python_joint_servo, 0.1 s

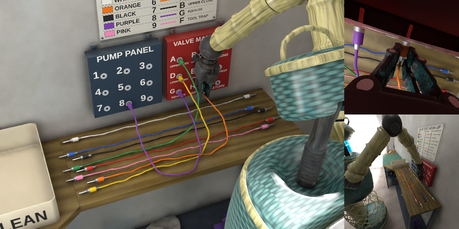R joints 140 14 10 104 -38 -30 38, 791 -250 931, 21 -3 -98, -16 -99 0, 15. Torso joints 589. Base. Camera -370 601 2007, 65 -40 -64, -52 -86 1
arm.servo_j([2.447, 0.238, 0.168, 1.817, -0.668, -0.522, 0.670])
arm.gripper.move(0.015)
torso.move(0.589)
base.move(0.000, 0.000, 0.000)

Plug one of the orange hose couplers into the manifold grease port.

arm.servo_j([2.451, 0.233, 0.163, 1.822, -0.672, -0.508, 0.676])
arm.gripper.move(0.054)
